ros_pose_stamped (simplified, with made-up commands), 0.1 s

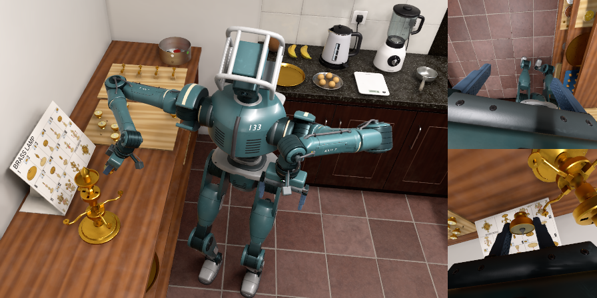R 295 -456 222, 7 -53 -84, 99 14 -1, 40. L 382 228 443, 0 0 -100, 0 -100 0, 110. Base. Camera 1219 319 1407, -69 -23 -68, -36 93 4
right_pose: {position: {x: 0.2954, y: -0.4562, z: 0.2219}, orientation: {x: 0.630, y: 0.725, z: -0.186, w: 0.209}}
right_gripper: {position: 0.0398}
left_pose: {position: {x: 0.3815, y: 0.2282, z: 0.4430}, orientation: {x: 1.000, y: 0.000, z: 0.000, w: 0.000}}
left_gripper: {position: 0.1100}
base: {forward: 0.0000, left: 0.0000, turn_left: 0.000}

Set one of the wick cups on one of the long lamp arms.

right_pose: {position: {x: 0.3485, y: -0.4109, z: 0.2219}, orientation: {x: 0.575, y: 0.770, z: -0.166, w: 0.221}}
right_gripper: {position: 0.0299}
left_pose: {position: {x: 0.3817, y: 0.2285, z: 0.4426}, orientation: {x: 1.000, y: 0.000, z: 0.000, w: 0.001}}
base: {forward: -0.0002, left: -0.0001, turn_left: 0.000}
